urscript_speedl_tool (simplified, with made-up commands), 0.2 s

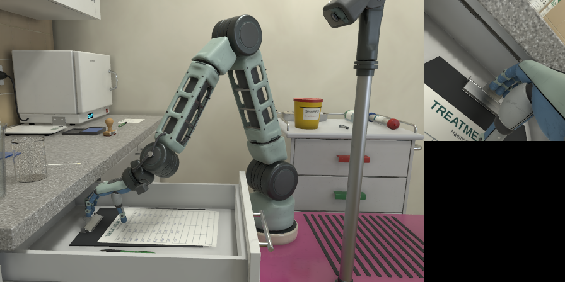R -289 374 845, -30 95 0, -95 -30 -1, 76, tips 8 -21 98, 18 67 106, 3 67 105, -10 68 102, -23 70 92. Camera 1166, 0 20 98, 100 -1 0

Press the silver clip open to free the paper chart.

speedl(in_tool([0.002, -0.083, -0.080, 0.00, 0.00, 0.00]), a=5)
rq_move(10)
set_thumb([-0.006, -0.033, -0.016])
set_index([0.000, 0.000, 0.000])
set_middle([0.000, 0.000, 0.000])
set_ring([0.000, 0.000, 0.000])
set_little([0.000, 0.000, 0.000])
